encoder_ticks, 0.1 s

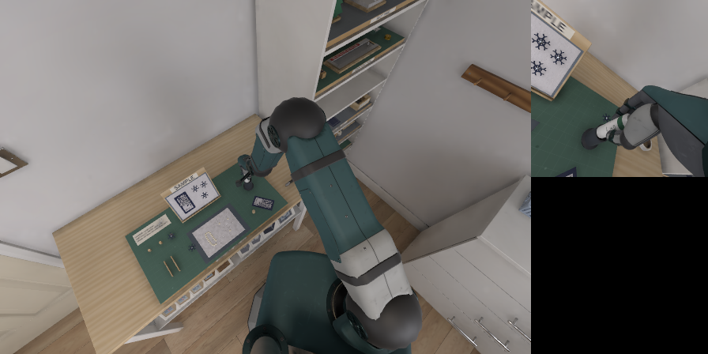R joints -42 58 104 -19 0, 470 394 134, 0 0 -100, 74 67 0, 16, tips 15 28 124, 21 61 125, 4 58 125. Torso joints 836. Base. Camera 5 190 971, 49 13 -86, 25 -97 0
1566,2709,3226,1836,2048,16,15,28,124,21,61,125,4,58,125,836,0,0,2048

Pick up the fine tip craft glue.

1566,2711,3227,1833,2048,1,16,36,122,21,56,124,4,55,124,836,0,0,2048
